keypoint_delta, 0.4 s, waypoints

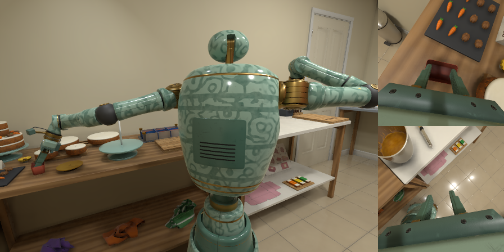R 559 112 968, 13 91 38, 99 -9 -11, 40. L -703 330 750, -41 85 -34, -63 0 77, 46. Base. Camera 1222, -1 22 97, 100 3 0

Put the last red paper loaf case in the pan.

R501500502501500500501499499 L500460501497500501503500495 B500500500
